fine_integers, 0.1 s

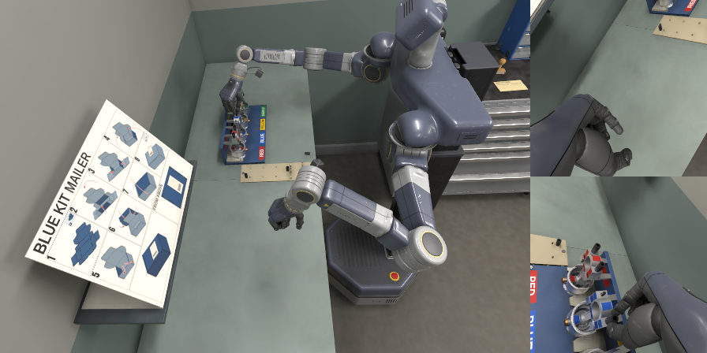R 647 -252 158, 0 0 -100, 63 77 0, 4, tips 14 31 125, 16 56 127, 7 45 72, -10 41 65, -21 40 57. L 419 372 241, -24 11 -96, -88 40 26, 12, tips 15 -27 124, 15 -65 125, 7 -43 74, -10 -40 66, -22 -39 60. Base. Camera 410 880 1074, 8 -64 -77, -100 -2 -9
64702,-25189,15791,10585,29563,42,374,1358,3134,12515,1593,5554,12652,656,4460,7201,-974,4089,6476,-2096,3998,5748,41940,37223,24117,16080,-25052,-3335,1202,1487,-2732,12402,1546,-6548,12508,655,-4320,7388,-970,-4024,6584,-2152,-3885,5958,0,0,0

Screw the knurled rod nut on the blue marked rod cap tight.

64614,-25262,15775,10594,29566,29,711,1362,2884,12514,1643,6204,12652,656,4454,7204,-981,4090,6449,-2062,4001,5746,41909,37203,24138,16083,-25055,-3342,1167,1471,-2725,12400,1453,-6560,12475,648,-4315,7391,-976,-4029,6593,-2132,-3881,5961,-3,-2,-1
